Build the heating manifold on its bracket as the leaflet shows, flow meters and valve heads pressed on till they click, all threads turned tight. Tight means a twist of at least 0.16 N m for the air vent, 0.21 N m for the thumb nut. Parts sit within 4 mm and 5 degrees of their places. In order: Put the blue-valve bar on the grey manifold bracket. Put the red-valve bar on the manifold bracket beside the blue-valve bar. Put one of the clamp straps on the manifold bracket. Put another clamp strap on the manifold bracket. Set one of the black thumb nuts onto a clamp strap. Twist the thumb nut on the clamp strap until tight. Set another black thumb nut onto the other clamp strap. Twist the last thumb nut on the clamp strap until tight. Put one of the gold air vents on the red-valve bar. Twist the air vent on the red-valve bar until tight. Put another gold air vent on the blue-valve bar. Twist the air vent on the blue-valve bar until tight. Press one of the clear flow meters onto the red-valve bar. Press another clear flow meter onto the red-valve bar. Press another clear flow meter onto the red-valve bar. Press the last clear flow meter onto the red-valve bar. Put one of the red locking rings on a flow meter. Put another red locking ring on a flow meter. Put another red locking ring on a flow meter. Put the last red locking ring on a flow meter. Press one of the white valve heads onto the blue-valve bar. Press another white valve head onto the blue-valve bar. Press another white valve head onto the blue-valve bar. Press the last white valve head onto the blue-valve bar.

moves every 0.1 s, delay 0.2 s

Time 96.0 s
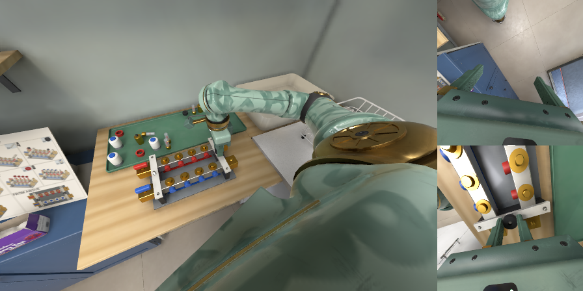C550 R498607336500600500483501598028e570564341 L387575184500600500468500405110e420531121 E458550

R501500500502558500500
R501500500502558499500
R501500500502559499500
R501500500501559499500
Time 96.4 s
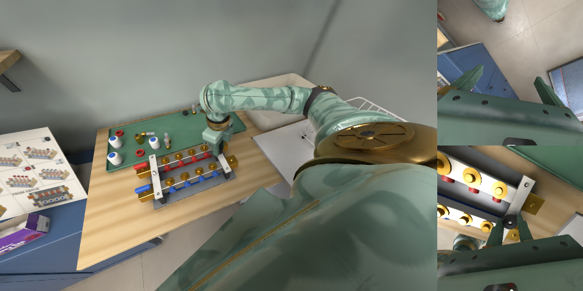C550 R499606335499600499561501579028e571561342 L387574184500600500468500405110e421530121 E458550

R501500500501559499500
R501500500501558499500
R501500500501558499500
R500500500501560499500
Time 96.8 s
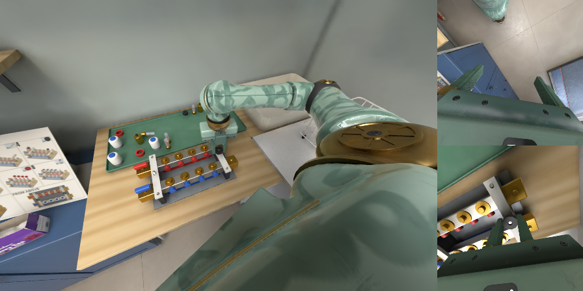C550 R499606336499600500600501506028e571557343 L387574184500600500468500405110e421530121 E458550

R500500500501558499500
R500500500501558499500
R500500500501559500500
R500500500501558500500
